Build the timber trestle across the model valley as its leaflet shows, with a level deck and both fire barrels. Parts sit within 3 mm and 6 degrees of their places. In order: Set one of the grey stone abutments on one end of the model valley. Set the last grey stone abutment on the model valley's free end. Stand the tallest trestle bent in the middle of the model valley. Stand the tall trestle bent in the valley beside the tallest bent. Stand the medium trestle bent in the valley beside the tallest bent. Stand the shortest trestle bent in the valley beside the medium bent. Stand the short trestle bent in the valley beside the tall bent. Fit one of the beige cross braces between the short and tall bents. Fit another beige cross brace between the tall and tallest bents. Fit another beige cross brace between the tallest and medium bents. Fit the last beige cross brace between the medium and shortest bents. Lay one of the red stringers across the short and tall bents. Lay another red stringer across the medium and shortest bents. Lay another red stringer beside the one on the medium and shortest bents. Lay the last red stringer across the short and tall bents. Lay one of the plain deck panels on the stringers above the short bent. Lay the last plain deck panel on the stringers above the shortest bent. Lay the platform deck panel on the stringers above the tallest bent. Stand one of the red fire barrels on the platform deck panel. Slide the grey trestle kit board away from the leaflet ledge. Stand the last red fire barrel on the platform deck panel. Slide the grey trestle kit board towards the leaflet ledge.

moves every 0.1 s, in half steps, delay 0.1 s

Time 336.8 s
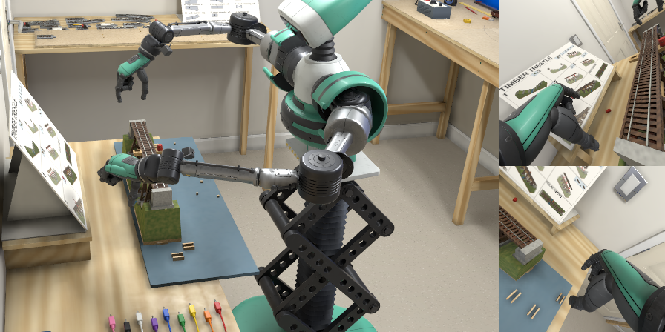C527 R418700747501600500410501456040t515509624i515584625m506544574r490540566l479539560e501660816 L428705613461588526574547452067t516509624i515398625m506457574r490460566l478461560e546673580

B519500500
R494502498500500500500 B525500500
R492504498 B527500500
B523500501
B514500501
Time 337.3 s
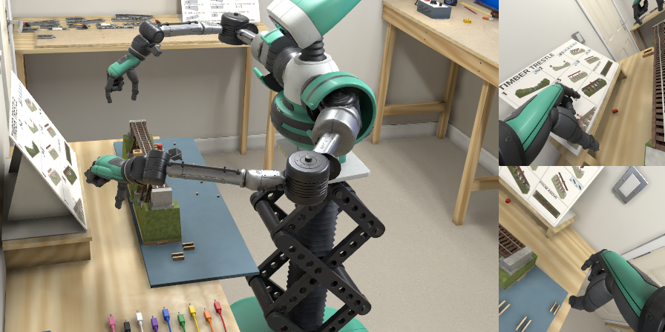C527 R407700744501600500410501456040t515509624i515584625m506544574r490540566l479539560e490660813 L417706610461589526574547452067t516509624i515398625m506457574r490460566l478461560e535673577

hold
hold
hold
hold
hold
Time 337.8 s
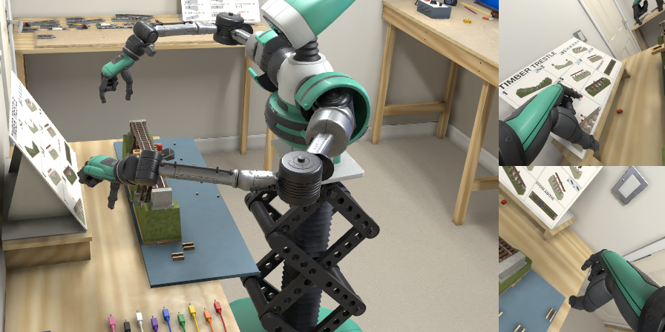C527 R406699744500600499410500456040t515509624i515584625m506544574r490540566l479539560e489660812 L417705609461588526574547452067t516509624i515398625m506457574r490460566l478461560e534673576

hold
hold
hold
hold
hold
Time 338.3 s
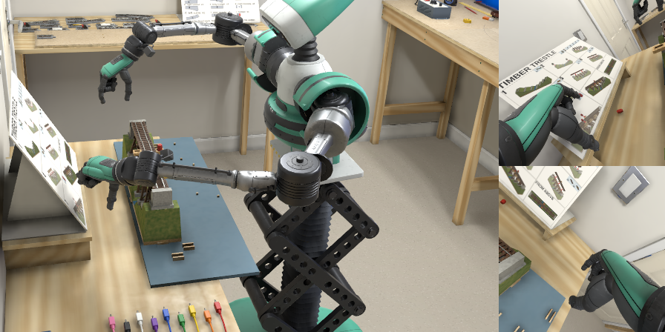C527 R406700743501600500410500456040t515509624i515584625m506544574r490540566l479539560e489660812 L416705609461588526574547452067t516509624i515398625m506457574r490460566l478461560e534673576

hold
R493498494499500502500
R483492480499498510500
R468486461500494521500
R452476438499490531500e467488478
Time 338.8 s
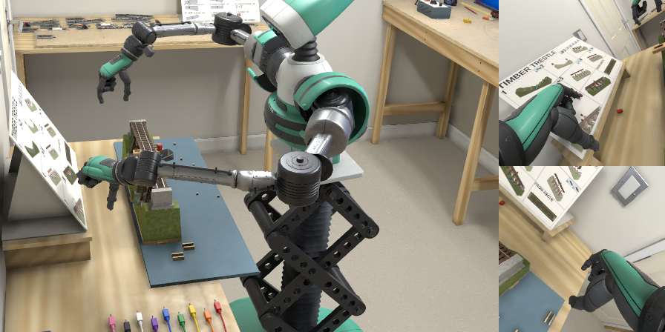C527 R403699741496600499411496455040t515509624i515584625m506544574r490540566l479539560e487660811 L416705609461588526574547452067t516509624i515398625m506457574r490460566l478461560e534673576

R443466412496484541500e458484467
R440452386495476551500e453480461
R446440365493468558500r500501500e451478454
R458426354492458562500e452474450
R474420357493450565500e458472452
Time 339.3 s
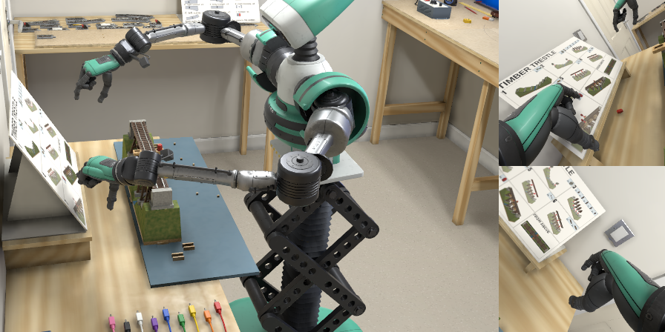C527 R388688714459591491429462440040t515509624i515584625m506544574r490540566l479539560e475654800 L416705609461588526574547452067t516509624i515398625m506457574r490460566l478461560e534673576

R489420369495444565500e467476457
R505424385499440566500e475478463
R521434402504436562500e481478467
R540454416512432558500e487480473
R553476428520430552500e485484473
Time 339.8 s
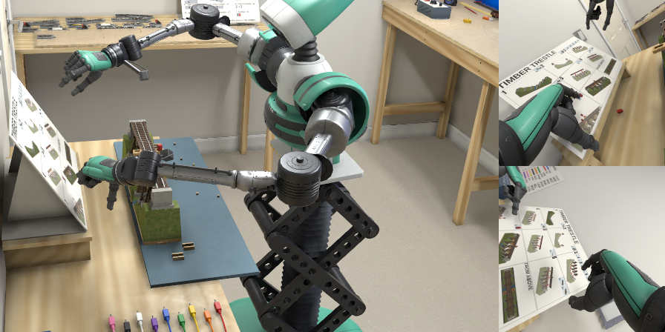C527 R387669683429559461494440420040t515509624i515584625m506544574r490540566l479539560e469648791 L416705609461588526574547452067t516509624i515398625m506457574r490460566l478461560e534673576

R563498442526430545500e487482473
R566528459535432536500e489482474
R561536478539438530500e490478472
R553552497541444525500e493478475
R545552509540452518500e494480477
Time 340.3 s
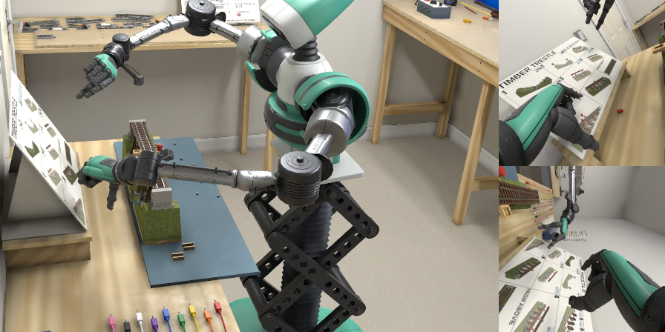C527 R402672671441550437557471423040t515509624i515584625m506544574r490540566l479539560e466643784 L416705609461588526574547452067t516509624i515398625m506457574r490460566l478461560e534673576

R536548519540460514500e497482482
R527542523534470510500e494490484
R516532522527478506500
R510522516520486502500
R503508509
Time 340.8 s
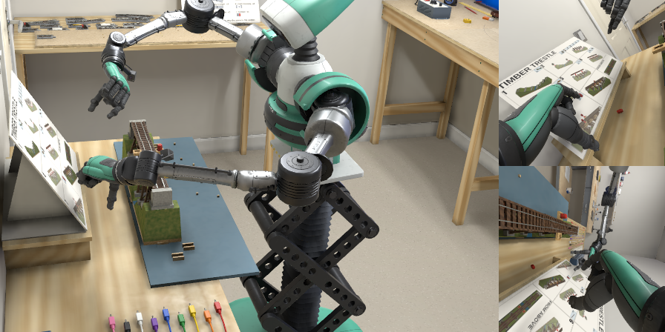C527 R410683676453563438579498439040t515509624i515584625m506544574r490540566l479539560e465640781 L416705609461588526574547452067t516509624i515398625m506457574r490460566l478461560e534673576

R501502502504498501500
hold
hold
hold
R502500480499494498500t500506500i501494500
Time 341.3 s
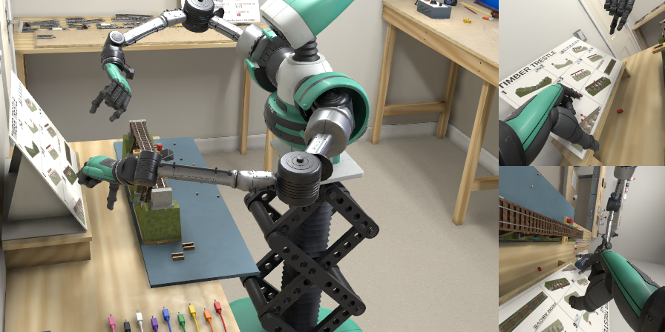C527 R410684676454564439580500440040t515509624i515584625m506544574r490540566l479539560e465640781 L416705609461588526574547452067t516509624i515398625m506457574r490460566l478461560e534673576

R504502457497488497500t500511500i501489500
R505510441497482497500t500512500i500488500
R502518436499480498500t500510500i500489500
R503526434499478496500t500507500i500496500
R505534433499478498500t500502500i500496500
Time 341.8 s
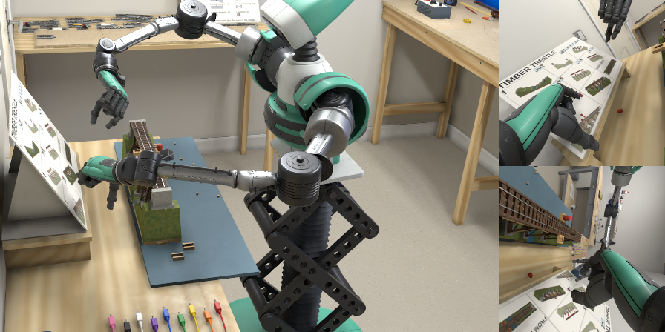C527 R411687662466565432588497453019t515523624i515570625m506543574r490540566l479539560e459644767 L416705609461588526574547452067t516509624i515398625m506457574r490460566l478461560e534673576

R509542429497476497500t500502500
R510552430499478498500t501507498i501490498m500500499r500500499l500500499
R509566434499480498500t500501500i500499500m500500499r500499500
R509576442498482499500t500508498i500492498r500500499
R513584458501484498500t499498501i499504501m500500501r500500501
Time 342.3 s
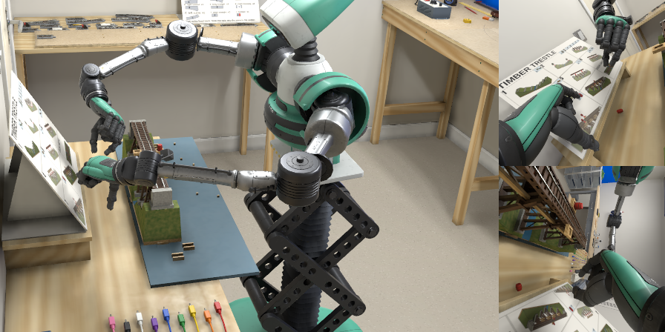C527 R414702645481564426595494470012t516527624i516565625m506543574r490540566l479539559e455656745 L416705609461588526574547452067t516509624i515398625m506457574r490460566l478461560e534673576

R514584473504488501500
R515584486506494502500l500500501
R512582493505498504500
R509576498503502505500t500499500
R503568503502504507500r500500499e500522500
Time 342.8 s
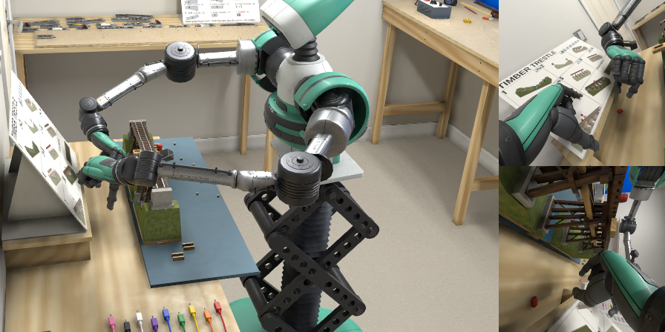C527 R417723641484566427597496475015t515526624i515568625m506544575r490540567l479539560e456667737 L416705609461588526574547452067t516509624i515398625m506457574r490460566l478461560e534673576

R499556504500508506500e500514508
R498546506500508506500
R499526504
R499508502499502502500
hold
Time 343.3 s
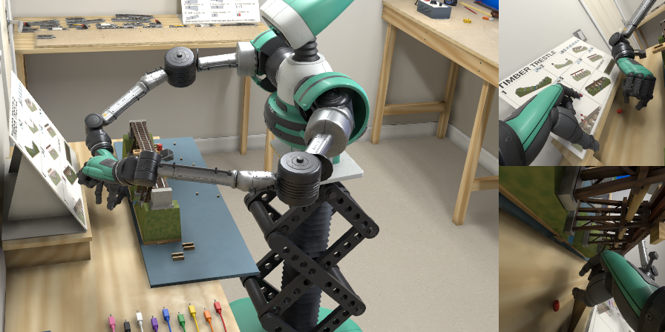C527 R417732642478566428596500471015t515526624i515568625m506544575r490540566l479539560e456670738 L416705609461588526574547452067t516509624i515398625m506457574r490460566l478461560e534673576

hold
hold
R496506501501502504500
R489512503500504508500
R484518504499506510500
R482520503501510511500
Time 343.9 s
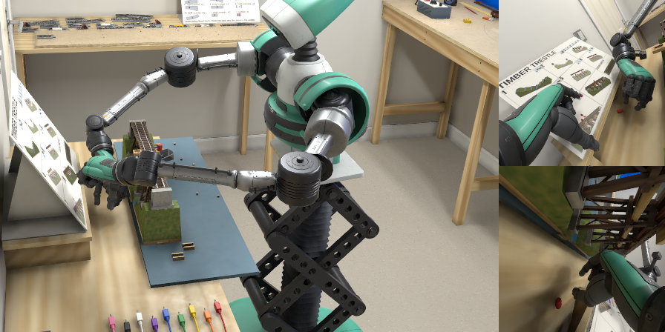C527 R415734642473564428595504468015t515526624i515568625m506544575r490540566l479539560e456671739 L416705609461588526574547452067t516509624i515398625m506457574r490460566l478461560e534673576

R481520501501514511500
R479518500501516511500
R476516497499518510500
R475514494499520510500
R476512491500518508500
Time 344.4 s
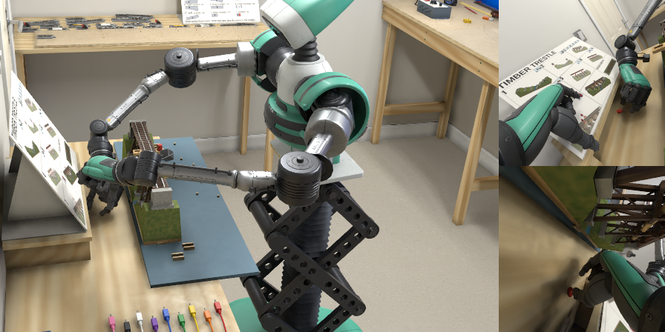C527 R408739642458562433589512455015t515526624i515568625m506544575r490540566l479539560e456672741 L416705609461588526574547452067t516509624i515398625m506457574r490460566l478461560e534673576

R478510489500516506500
R483506489501514502500
R486504490499512502500
R492502493
hold
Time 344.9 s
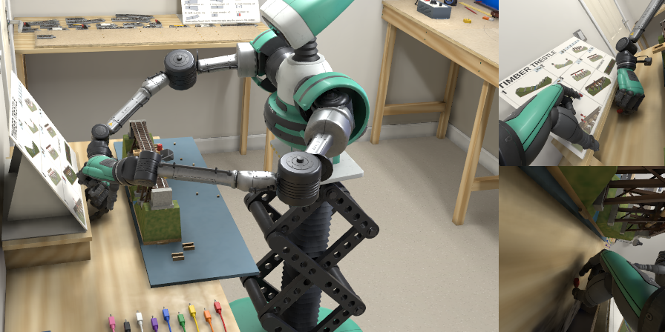C527 R404741640449560439583515446015t515526624i515568625m506544575r490540566l479539560e456673739 L416705609461588526574547452067t516509624i515398625m506457574r490460566l478461560e534673576

R500500500500500500500
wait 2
R501500498t500501500i500499500
R499502496t501511497i501489497m500500498r500500499l500500499
R497504495t500502500i500498500m500500499r500500501
R497506497t501509498i501491498r500500499
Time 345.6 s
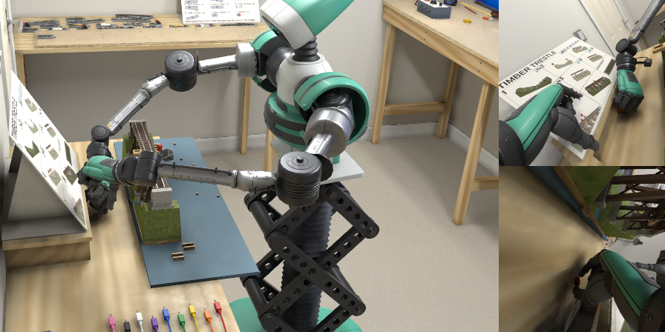C527 R403742639449560439583515446006t515532623i516561624m506543573r490540566l478539559e456674737 L416705609461588526574547452067t516509624i515398625m506457574r490460566l478461560e534673576

R498504499t502520493i503481493m500500498r500500497l501500498
R500504500t500500501i500499500m500500501r500501500l501500500
Rt499494502i499507502r500500501
Rt500492502i499508502
Rt500494501i499509502
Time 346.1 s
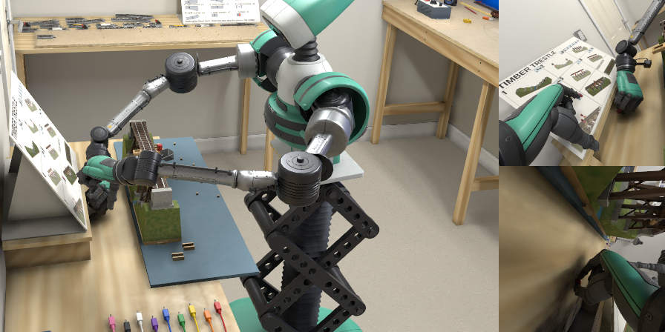C527 R403742639449560439583515446007t515530624i516560624m506543574r490540566l479539559e457674737 L416705609461588526574547452067t516509624i515398625m506457574r490460566l478461560e534673576

Rt500498500i499509502
Rt500501500i499509502
R501502498501500498500
R501502498499500496500i499508502
R501502496497500495500
R501504496495500494500
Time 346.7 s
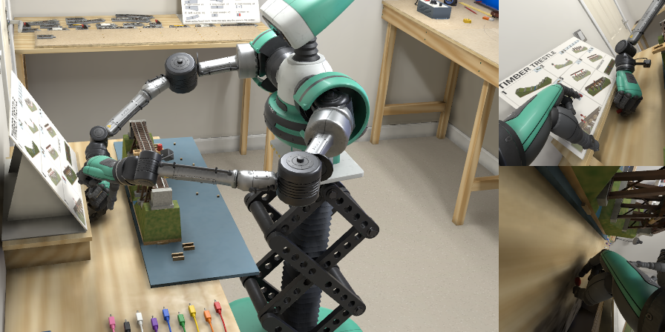C527 R403742639450561438583513445011t515529624i515567626m506544574r490540566l479539559e457675737 L416705609461588526574547452067t516509624i515398625m506457574r490460566l478461560e534673576

R501504496495500494500i500503500
Ri500502500
Ri500502500
Ri500501500
Rt500505500i501493500
hold
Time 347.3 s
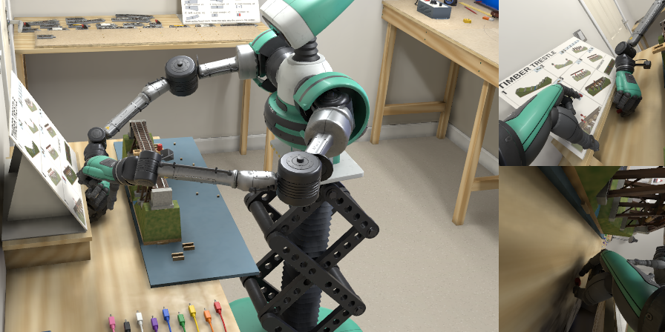C527 R403742638452560437583509445011t515529624i515567626m506544574r490540566l479539559e457676736 L416705609461588526574547452067t516509624i515398625m506457574r490460566l478461560e534673576

Ri501492499
Rt500504500i501491499
Rt500504500i501492499
Rt500502500i501495500
Rt501504499i501495498m500500499
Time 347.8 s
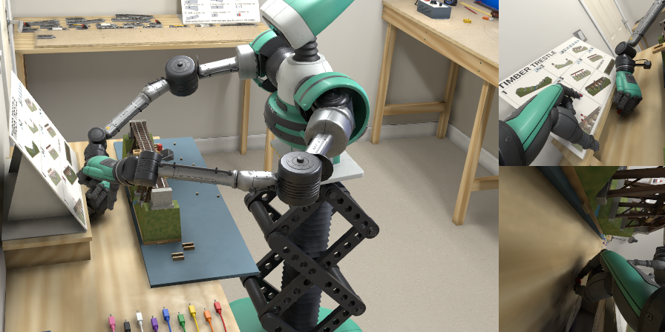C527 R403742638452560437583509445003t515534625i515560626m506543574r490540566l479539559e457676736 L416705609461588526574547452067t516509624i515398625m506457574r490460566l478461560e534673576

Rt501508497i502491496m500500497r500500498l500500498
Rt501512496i502488495r500500497
Rt501511496m500500497l501500497
R499502502t501511496i502488496m500500497r500500497
Rm500500497r500500497l501500498
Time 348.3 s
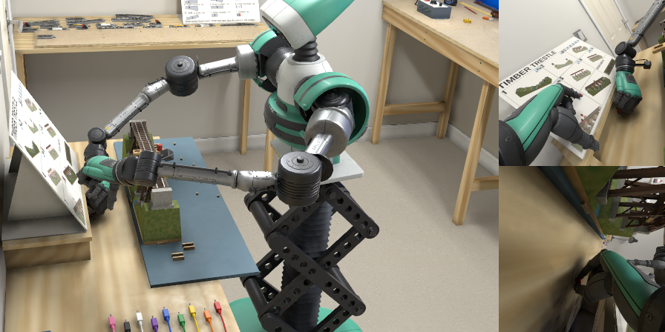C527 R403742638452560437583509445001t515535624i516559625m506544571r490540563l479539557e457676736 L416705609461588526574547452067t516509624i515398625m506457574r490460566l478461560e534673576

Rm500500497l500500498
Rm500500497r500500497l500500498
hold
Rm500500497r500501497l500501498
R503500503500498500500
R508496507500496500500m500500497l500501498
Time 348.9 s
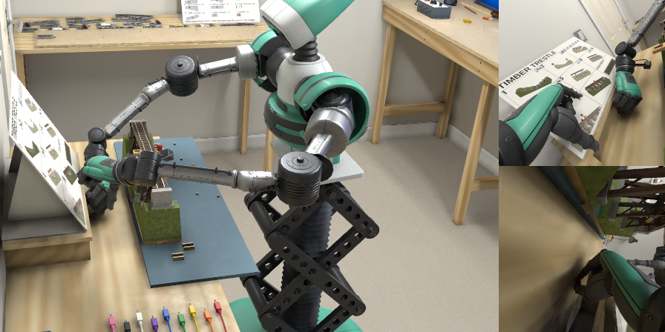C527 R403742638452560437583509445001t515535624i516559625m507544566r490540558l479540553e457676736 L416705609461588526574547452067t516509624i515398625m506457574r490460566l478461560e534673576

R511494512502494499500
R512490514502492499500t501508498i501492498m500501498r499501499l500501499
R514490515501488496500t501505499i501495499m500501500
R519492514502486494500m500500501r499501501l500500501
R520494510502486494500m500499502
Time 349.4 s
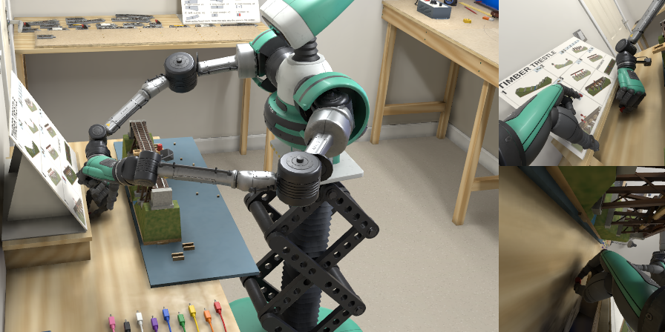C527 R406740641457562434587508452002t516534624i516559626m507545564r490541557l478541551e456674739 L416705609461588526574547452067t516509624i515398625m506457574r490460566l478461560e534673576

R519494508501486496500m500499502r500500502l501499502
R515496505501488496500
R513496504501492496500
R510498503501496498500
R503498503500498500500
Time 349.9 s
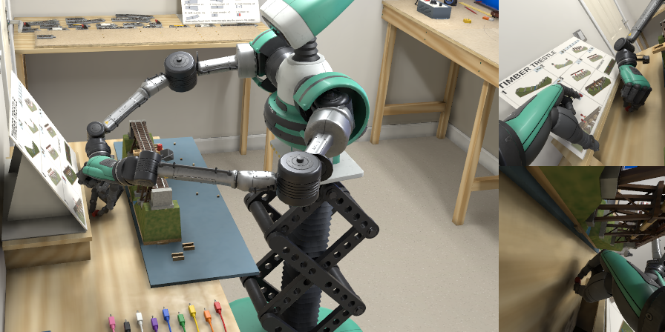C527 R411740642466564431592506460002t516534624i516559626m507544566r490541559l479540554e456674739 L416705609461588526574547452067t516509624i515398625m506457574r490460566l478461560e534673576

hold
R500500500
hold
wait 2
R508488500501494498500
R517474499502488494500
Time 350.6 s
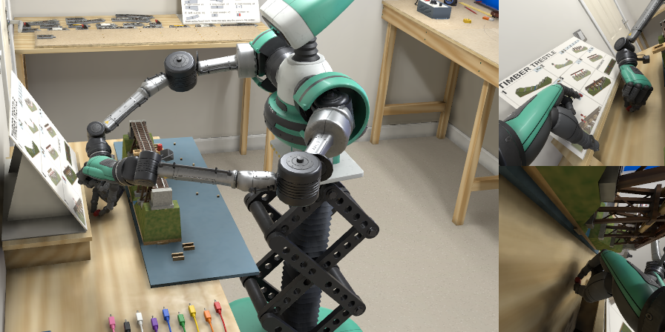C527 R411740643467564431592506461002t516534624i516559626m507544566r490541559l479540554e456674739 L416705609461588526574547452067t516509624i515398625m506457574r490460566l478461560e534673576

R520462497500484492500
R520458497500486492500
R514450494500486492500
R509440492501488490500
R502434492501492490500
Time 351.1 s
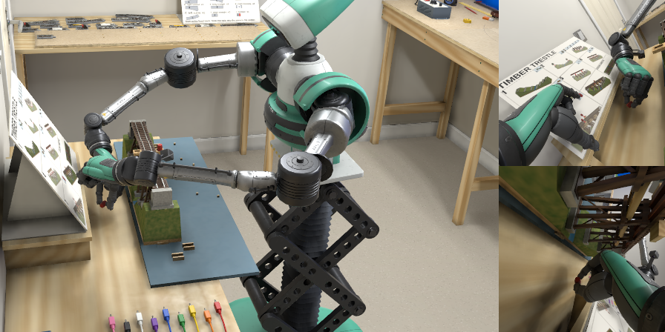C527 R416729642480566428596500473002t516534624i516559626m507544566r490541559l479540554e456669736 L416705609461588526574547452067t516509624i515398625m506457574r490460566l478461560e534673576

R499430496500496492500t500507498i500493498m500500501
R494424500497502495500t500506498i500495498
R489422507494506498500e495456524
R488418513494514498500
R492416519501522498500
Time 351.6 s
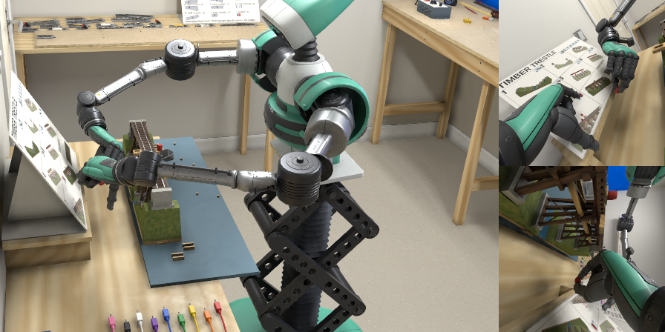C527 R414711642483565426596495472002t516535624i516559625m507544567r490541559l479540554e455660740 L416705609461588526574547452067t516509624i515398625m506457574r490460566l478461560e534673576

R503410524512538493500
R514410529522552488500
R520428531529556481500t500506498i501493498
R523452528532552476500t500508498i501492498m500500499r500501499
R522470523534546469500t501509498i502491498m500501498r500501498l500501499
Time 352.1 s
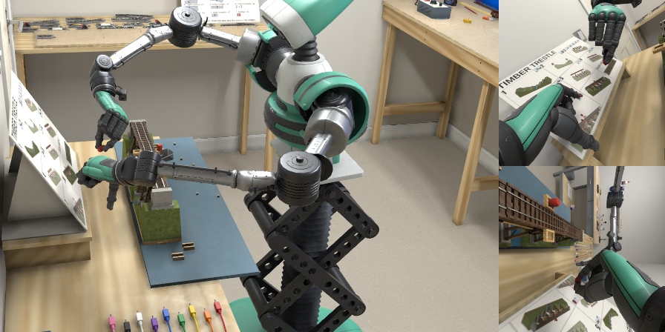C527 R416692649465578448578494438002t515535624i516559625m507544567r490541559l479540554e459637754 L416705609461588526574547452067t516509624i515398625m506457574r490460566l478461560e534673576

R523480520536540463500t501510497i502490497l500501498
R523486520536534456500t501511496i502489496m500501498r500501498e518464468
R524490518535530454500t501507498i501492498m500500498e506490466
R522492517531528451500t500505499i500495499m499500500e495512474
R522496517529526450500m500499501r500499501l500500501e491522474
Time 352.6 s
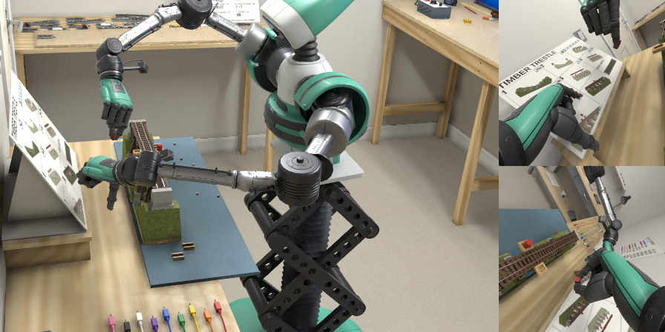C527 R423688655486598484552494415002t515535624i516559626m507545564r490543557l478541552e463629747 L416705609461588526574547452067t516509624i515398625m506457574r490460566l478461560e534673576

R520498518526526449500m500499502r500499502
R518506516524524449500t501506498m500500502l501499502e487534475
R516510515522522448500e484542476
R514518515519518449500i501494498m500500501r500500501
R513522512516516455500
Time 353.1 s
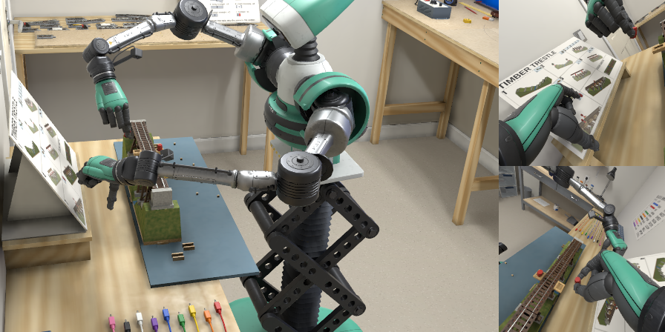C527 R429689660529596504531494405002t516535624i516559626m506544566r490542559l479540553e460638741 L416705609461588526574547452067t516509624i515398625m506457574r490460566l478461560e534673576

R511524512512514460500e484550491
R512526510508510467500e485550495
R508528507506508475500
R505526504503506484500
R506528502503502490500
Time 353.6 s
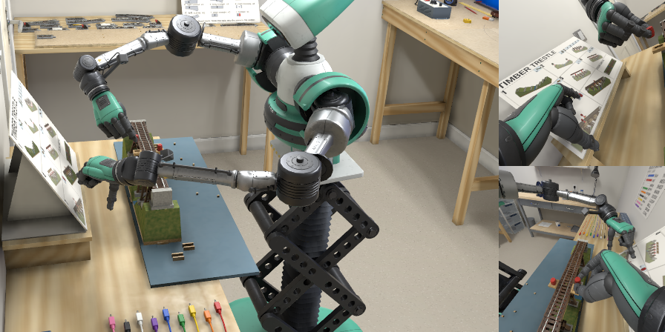C527 R432695663557582507520495402002t516535624i516559626m507544566r490542559l479540554e457648740 L416705609461588526574547452067t516509624i515398625m506457574r490460566l478461560e534673576

R504522501502502494500
R502516501
hold
R500502500
hold
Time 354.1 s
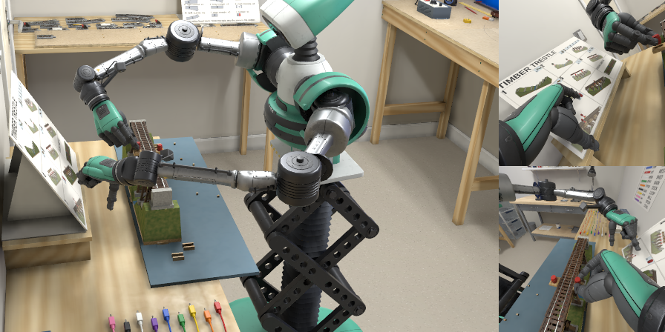C527 R433699663560580507518495402002t516535624i516559626m507544566r490542559l479540554e456650739 L416705609461588526574547452067t516509624i515398625m506457574r490460566l478461560e534673576

hold
R500502500
R498504499
R498506499
R500506500
hold
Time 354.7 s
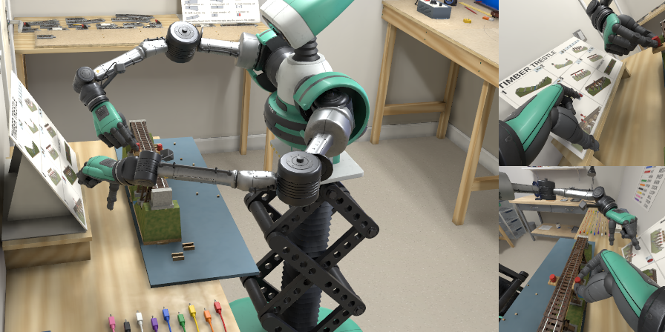C527 R433700663560580507518495402002t516535624i516559626m507544566r490542559l479540554e456651739 L416705609461588526574547452067t516509624i515398625m506457574r490460566l478461560e534673576

R499502502
R500502500
hold
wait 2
R499500502
R499502502
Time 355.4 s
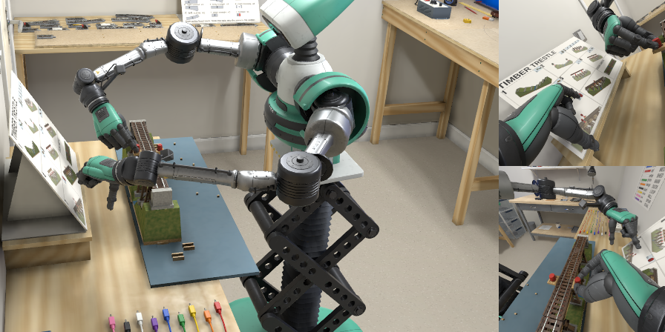C527 R433701663560580507518495402002t516535624i516559626m507544566r490542559l479540554e456651739 L416705609461588526574547452067t516509624i515398625m506457574r490460566l478461560e534673576

R499504502
R502504501
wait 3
R500500500
Rt500505499
R500502500
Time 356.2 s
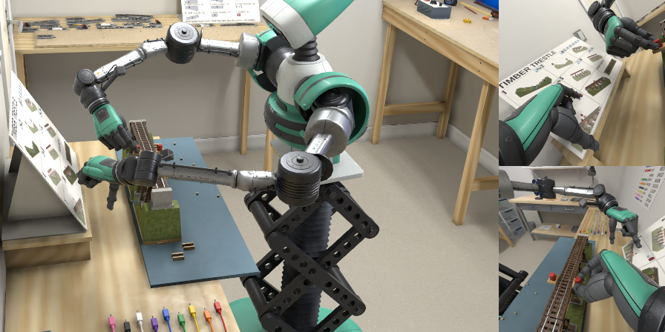C527 R433702663560580507518495402002t516535624i516559626m507544566r490542559l479540554e456652739 L416705609461588526574547452067t516509624i515398625m506457574r490460566l478461560e534673576

hold
hold
hold
Rt500503499i501497499
Rt500500499i500499500
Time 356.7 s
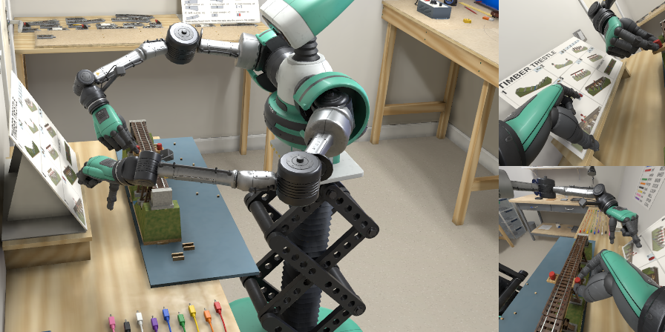C527 R433702663560580507518495402002t516534624i516559626m507544566r490542559l479540554e456652739 L416705609461588526574547452067t516509624i515398625m506457574r490460566l478461560e534673576

Rt500499500i500501500
Rt500498500i499502500
Rt500498500i499503499
Rt500497500i499503500
Rt500494500i499507500m500500502r500500502l500500502
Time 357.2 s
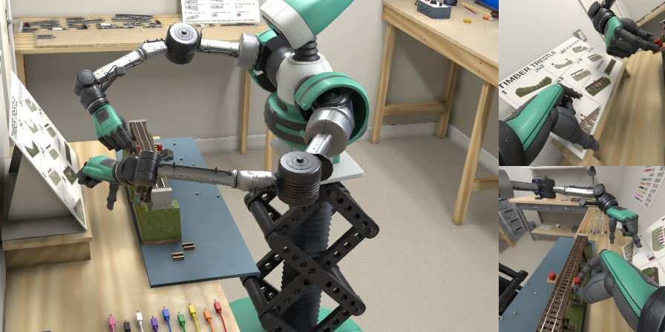C527 R433702663560580507518495402007t515531624i515561625m507544566r490542559l479540554e456652739 L416705609461588526574547452067t516509624i515398625m506457574r490460566l478461560e534673576

Rt500496500m500498504r500500503l500499504
Rt500497500i500504500m500498504r500501503
Rm500499504r500500502l500499503
Rr500500502
Rl500500502
Rm499501502r500500502
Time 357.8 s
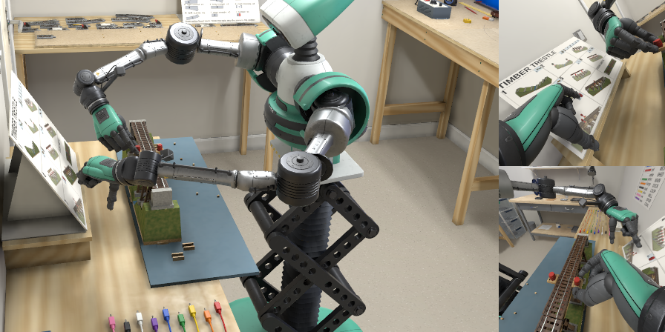C527 R433702663560580507518495402013t515527624i515567626m506543573r490542565l478539559e456652739 L416705609461588526574547452067t516509624i515398625m506457574r490460566l478461560e534673576

Rr500499501
Rr500499501
Rm500501501 L502496501
R500494500r500499501 L515486500499502498500
R500488500 L530474498497506497500
R502480501 L555464498495512494500
R502476501 L581460495497514491500
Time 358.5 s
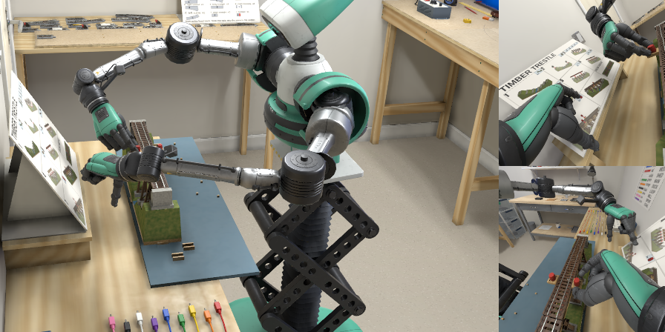C527 R432700663560580507518495402014t515527624i515567626m506544574r490540566l478539560e456651739 L422701609464590526573544448067t516509624i515398625m506457574r490460566l478461560e538671575

R502470501 L606460494495518488500
R502466501 L621462494491522487500
R502468501 L629470495489524486500
R501474502 L631478495490526484500
R505476512 L633490494490526484500
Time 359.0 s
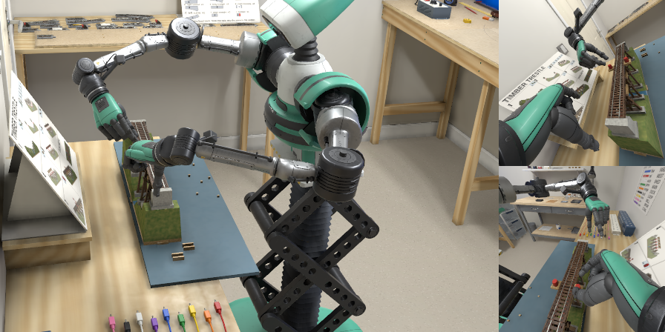C527 R433693663559580507519495402014t515527624i515567626m506544574r490540566l478539560e457648739 L452693608478594524567533433067t516509624i515398625m506457574r490460566l478461560e559666571

R513476527499500504500 L631500493489526486500
R523486555500498508500 L631512495489524486500
R536498582498498512500 L632522498489524486500
R546510604497498516500 L632536498489524486500e589482523
R551514615497498518500 L630550497489526488500e585486530
